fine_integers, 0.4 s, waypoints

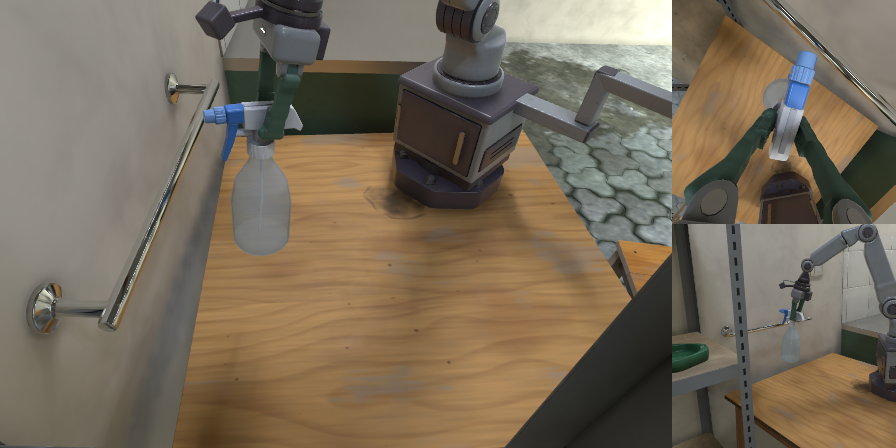R 429 -17 1062, 25 -10 -96, -36 -93 1, 19. Camera 691 369 1353, -49 -50 -71, -72 69 1
42906,-1696,106208,30042,-5651,4142,1917

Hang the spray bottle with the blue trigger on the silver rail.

45109,-3599,106957,27443,-11263,4873,953
